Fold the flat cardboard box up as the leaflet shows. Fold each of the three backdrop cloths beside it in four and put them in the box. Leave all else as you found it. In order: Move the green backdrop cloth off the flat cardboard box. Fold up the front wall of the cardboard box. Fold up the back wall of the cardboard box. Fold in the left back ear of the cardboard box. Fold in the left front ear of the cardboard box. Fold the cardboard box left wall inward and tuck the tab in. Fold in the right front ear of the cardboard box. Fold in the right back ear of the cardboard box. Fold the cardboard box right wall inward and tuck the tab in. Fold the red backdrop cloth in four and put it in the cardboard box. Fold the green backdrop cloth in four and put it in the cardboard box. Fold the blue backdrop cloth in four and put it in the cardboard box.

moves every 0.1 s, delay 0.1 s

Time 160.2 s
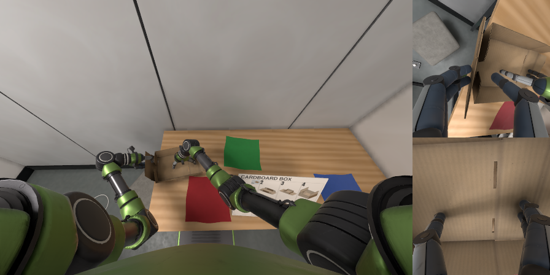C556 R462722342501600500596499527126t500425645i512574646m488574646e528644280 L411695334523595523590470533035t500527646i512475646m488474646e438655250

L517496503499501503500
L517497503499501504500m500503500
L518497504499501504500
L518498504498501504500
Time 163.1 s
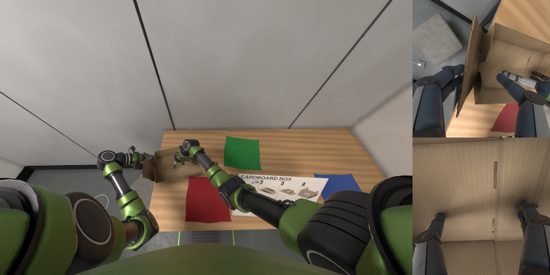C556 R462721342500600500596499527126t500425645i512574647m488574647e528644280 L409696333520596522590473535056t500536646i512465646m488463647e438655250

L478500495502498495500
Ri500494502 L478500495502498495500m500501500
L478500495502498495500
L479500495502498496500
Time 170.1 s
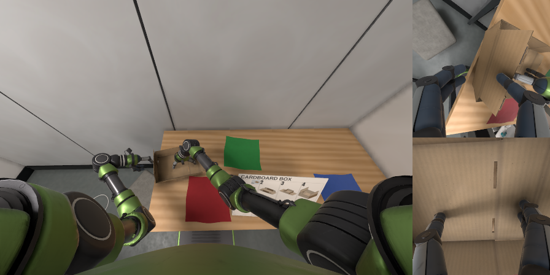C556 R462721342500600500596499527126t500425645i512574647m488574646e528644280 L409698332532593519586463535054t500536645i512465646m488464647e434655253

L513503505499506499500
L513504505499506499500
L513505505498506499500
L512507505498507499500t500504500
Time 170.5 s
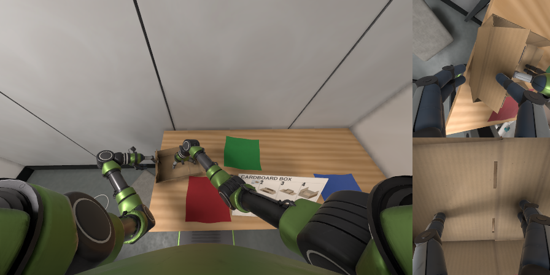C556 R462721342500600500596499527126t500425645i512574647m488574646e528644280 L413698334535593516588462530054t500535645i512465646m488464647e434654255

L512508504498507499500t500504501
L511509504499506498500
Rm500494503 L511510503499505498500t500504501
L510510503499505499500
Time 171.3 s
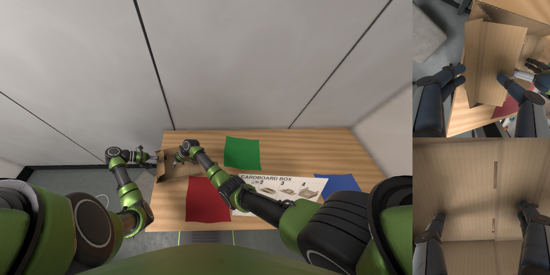C556 R462721342501600500596499527126t500425645i512574647m488574647e528644280 L418703336539592509589460521056t500537646i512465646m488464647e432654259

Rm500493502
hold
hold
Rt500506502m500494502 L500501500
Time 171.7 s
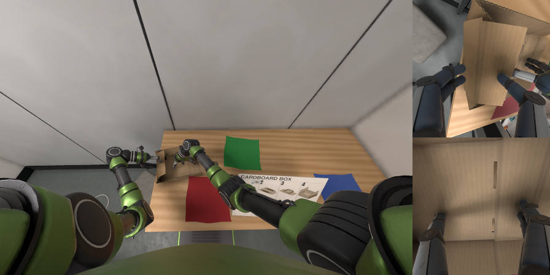C556 R462721343500600500596500527126t500425646i512574647m488574647e528644280 L419704336539592509589460521056t500538645i512465646m488464647e432654259

Rt500506501 L499501500
L498502499
L497503499500501500500t500501500
L496503499t500499500
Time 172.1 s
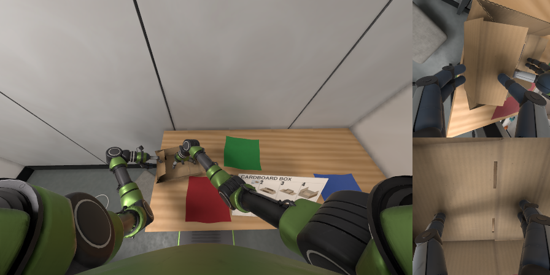C556 R462721343501600500596499527126t500425645i512574647m488574646e528644280 L418704336539592509589460521058t500540645i512465646m488464647e432653259

L496504498
L496504498t500497500
L496504498t500496500
Rt500506503 L496505499
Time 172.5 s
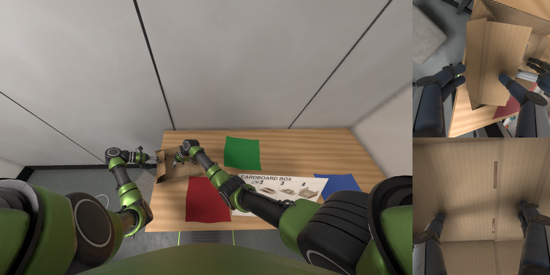C556 R462722342501600501596499527126t500425645i512574647m488574646e528644280 L417705336540591509589459520059t500540645i512465646m488464647e431653259

L497505499t500495500
L498505499
L498504500
Lt500496500
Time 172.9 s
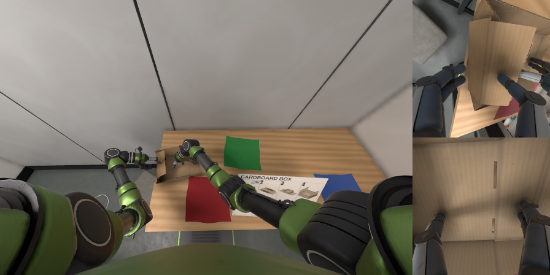C556 R462721343500600500596499527126t500425645i512574647m488574646e528644280 L416706335540591509589459520056t500538645i512465646m488464647e430653260

L499503500
hold
hold
hold
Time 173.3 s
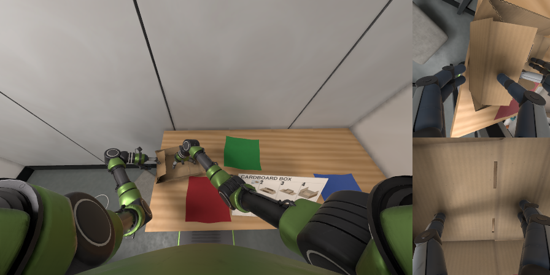C556 R462721343500600501596499527126t500425645i512574647m488574646e528644280 L415706335540591509589459520056t500537645i512465646m488464647e430653260

L500500500500500500500t500496500
hold
hold
hold
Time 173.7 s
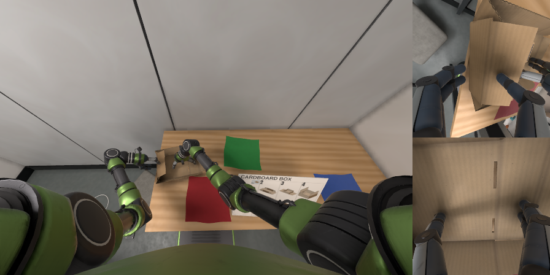C556 R462721343500600500596499527126t500425645i512574647m488574646e528644280 L415706335541591509589458520054t500536645i512465646m488464647e430653260

L500500500500500500500
hold
Rt500506503
hold
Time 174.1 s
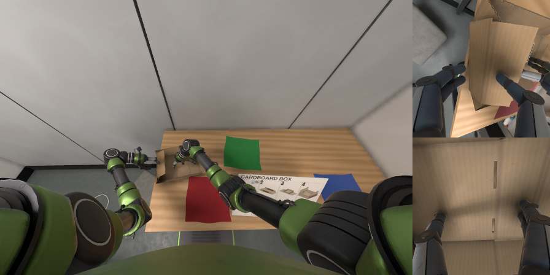C556 R462721343500600500596499527126t500425645i512574647m488574646e528644280 L415706335541591509588458520054t500535645i512465646m488464647e430653260

Rm500493503
Ri500495503 Lt500508501i500492500m500492500
Lt500519500i500484500m500484500
Ri500495502 Lt500529499i500476500m500477500
Rt500506502 Lt500540496i500475500m500478500
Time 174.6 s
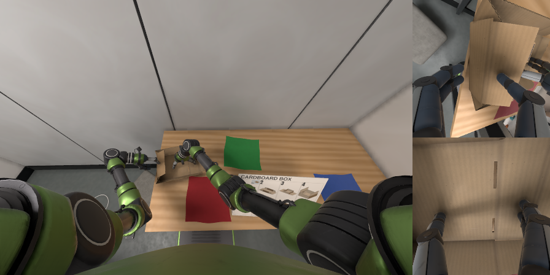C556 R462721343500600500596500527126t500425646i512574647m488574647e528644280 L415706335541591509589458520073t500545646i512455647m488454647e430653260

Lt500537494i500476500m500479500
Rm500493502 Lt500524495
Lt500512496i500492500m500490500
Lt500498502m500495500
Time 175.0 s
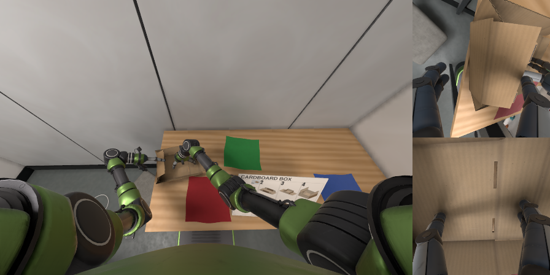C556 R462721342500600500596500527126t500425646i512574647m488574647e528644280 L415706335541591509589458520126t500586641i512427647m488430647e430653260

L501500500500500501500t500491505
L501502500
L501503500500500502500t500493503
Lt500496501
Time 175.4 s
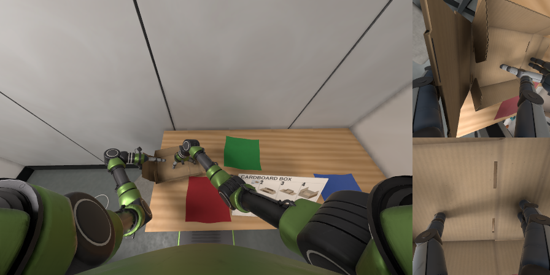C556 R462721342500600500596500527126t500425646i512574647m488574646e528644280 L415706335540591509589459520126t500578645i512426647m488426647e430653260

hold
L501501500t500499500
Rm500493503
hold
hold
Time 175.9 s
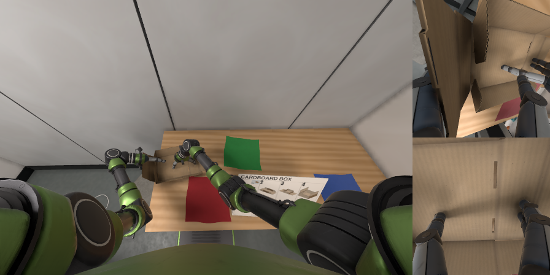C556 R462721342500600500596500527126t500425646i512574647m488574647e528644280 L415707335539592509589460520126t500575646i512426647m488426647e431653259

hold
Rt500505502 L500501500
hold
L499501500
L498501500
Ri500494502 L498501499
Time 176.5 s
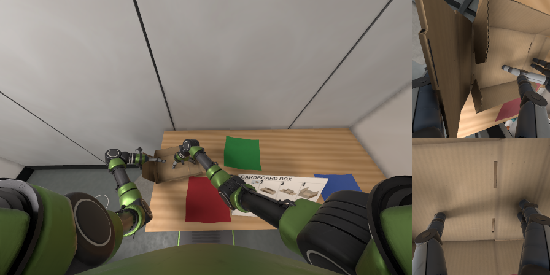C556 R462721342500600500596499527126t500425645i512574647m488574647e528644280 L415707335539592509589460520126t500575646i512426647m488426647e430653260

L497501499
L497501499
L497502499
Ri500494501 L496502499
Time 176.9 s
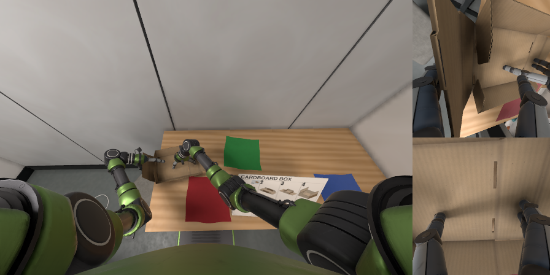C556 R462721342501600500596499527126t500425645i512574647m488574647e528644280 L414708335539592509589460520126t500575646i512426647m488426647e430653260

L495502498
Rt500506502 L494501498
Ri500495502 L494501498
L494501498
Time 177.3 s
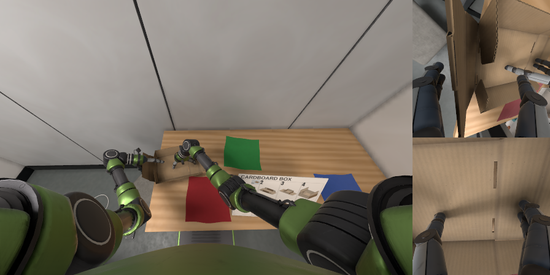C556 R462721342501600500596499527126t500425645i512573646m488574647e528644280 L412708335539592509589460520126t500575646i512426647m488426647e429653260

L494501499
L494501499
L495500499
Rm500493502 L495500499
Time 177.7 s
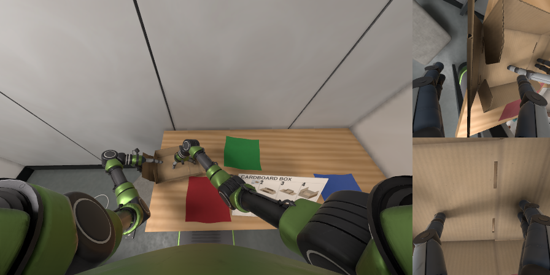C556 R462721342501600500596499527126t500425645i512573646m488574647e528644280 L410709334539592509589460520126t500575646i512426647m488426647e428652261

L495499499
L496499499
Ri500496503 L496500499
L497500499
